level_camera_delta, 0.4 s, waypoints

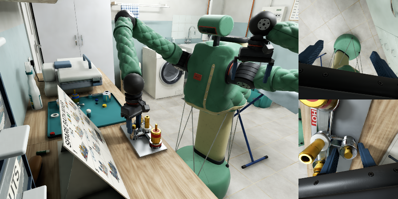R -58 461 714, 0 100 0, -62 0 -78, 46. L 416 227 743, 0 100 1, -96 0 29, 110. Base. Camera 1384, 1 41 91, 100 -2 0

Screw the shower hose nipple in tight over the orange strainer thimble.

R499500500500406500500 L499500500500500500500 B500500500
